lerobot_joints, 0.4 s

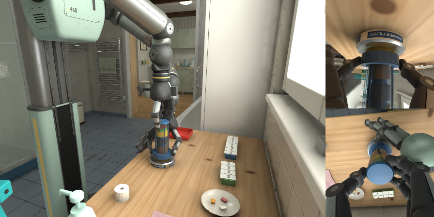R joints 84 18 -113 87 -64 -5 68, 518 -87 159, 0 0 -100, -1 100 0, 45, tips 0 -31 144, 23 19 145, 0 31 147, -23 22 146. L joints 56 18 -106 68 -16 6 -38, 518 -81 45, 12 -70 -71, 99 16 1, 64, tips 0 42 145, 23 -90 139, 0 -40 146, -23 -89 139. Torso joints 901. Base. Camera 773 -702 385, -36 90 -25, 93 38 0
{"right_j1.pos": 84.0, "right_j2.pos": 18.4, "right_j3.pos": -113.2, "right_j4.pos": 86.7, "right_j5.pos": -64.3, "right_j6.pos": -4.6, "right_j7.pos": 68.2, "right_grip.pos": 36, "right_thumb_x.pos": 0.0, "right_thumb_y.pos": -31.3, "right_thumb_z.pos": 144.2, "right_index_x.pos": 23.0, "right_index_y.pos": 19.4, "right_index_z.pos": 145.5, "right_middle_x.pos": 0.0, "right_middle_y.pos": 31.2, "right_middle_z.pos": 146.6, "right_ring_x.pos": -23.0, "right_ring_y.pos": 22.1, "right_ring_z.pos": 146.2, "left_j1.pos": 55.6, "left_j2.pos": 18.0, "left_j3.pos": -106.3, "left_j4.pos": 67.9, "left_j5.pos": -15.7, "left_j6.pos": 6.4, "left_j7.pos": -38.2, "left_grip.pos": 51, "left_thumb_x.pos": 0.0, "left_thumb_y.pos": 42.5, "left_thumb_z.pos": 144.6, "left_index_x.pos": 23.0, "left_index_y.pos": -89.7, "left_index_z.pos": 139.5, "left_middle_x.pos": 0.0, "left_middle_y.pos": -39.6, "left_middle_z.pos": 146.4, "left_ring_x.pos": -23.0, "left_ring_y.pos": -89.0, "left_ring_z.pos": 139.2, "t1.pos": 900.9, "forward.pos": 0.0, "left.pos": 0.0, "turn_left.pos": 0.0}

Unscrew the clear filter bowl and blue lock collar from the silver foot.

{"right_j1.pos": 83.3, "right_j2.pos": 18.0, "right_j3.pos": -113.7, "right_j4.pos": 85.7, "right_j5.pos": -63.9, "right_j6.pos": -4.6, "right_j7.pos": 67.8, "right_grip.pos": 24, "right_thumb_x.pos": 0.0, "right_thumb_y.pos": -0.4, "right_thumb_z.pos": 132.7, "right_index_x.pos": 23.0, "right_index_y.pos": 5.2, "right_index_z.pos": 140.8, "right_middle_x.pos": 0.0, "right_middle_y.pos": 9.4, "right_middle_z.pos": 141.6, "right_ring_x.pos": -23.0, "right_ring_y.pos": 4.9, "right_ring_z.pos": 140.9, "left_j1.pos": 40.1, "left_j2.pos": 18.1, "left_j3.pos": -97.6, "left_j4.pos": 81.9, "left_j5.pos": 6.4, "left_j6.pos": -40.1, "left_j7.pos": -24.9, "left_grip.pos": 40, "left_thumb_x.pos": 0.0, "left_thumb_y.pos": 25.0, "left_thumb_z.pos": 142.6, "left_index_x.pos": 23.0, "left_index_y.pos": -86.0, "left_index_z.pos": 141.7, "left_middle_x.pos": 0.0, "left_middle_y.pos": -14.3, "left_middle_z.pos": 141.0, "left_ring_x.pos": -23.0, "left_ring_y.pos": -78.6, "left_ring_z.pos": 144.6, "t1.pos": 900.9, "forward.pos": 0.0, "left.pos": 0.0, "turn_left.pos": 0.0}
